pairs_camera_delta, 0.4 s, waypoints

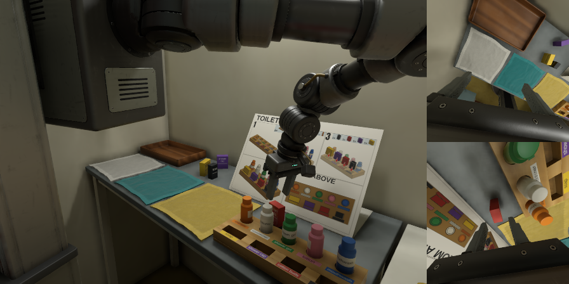R 178 139 701, -11 87 48, -89 12 -43, 46. L -308 -185 1082, 1 96 26, 87 12 -47, 110. Camera 1219, -1 -96 -27

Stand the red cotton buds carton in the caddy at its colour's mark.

R: position x=+2 y=+46 z=+14 rotation rx=+0.2 ry=+0.0 rz=-0.5 | L: position x=-1 y=+0 z=+0 rotation rx=+0.0 ry=+0.0 rz=+0.0
